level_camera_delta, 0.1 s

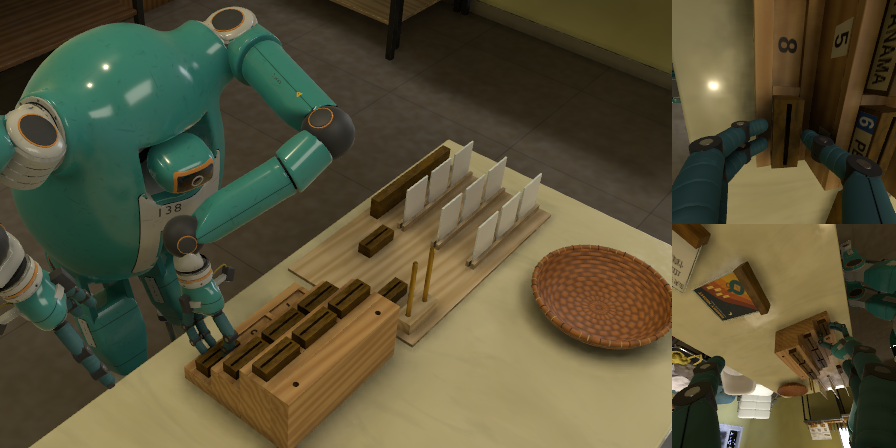R -288 931 848, 44 88 19, -41 1 91, 126, tips 0 -75 146, 12 74 147, -12 74 147. L -155 1217 1101, 21 96 -18, 74 -28 -61, 36, tips 0 28 146, 12 -25 147, -12 -25 147. Base. Camera 2025, 3 64 77, 100 -5 0

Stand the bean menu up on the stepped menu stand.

R500500500t500500500i500500500m500500500 L498490502500500500501t500500500i500500500m500499500
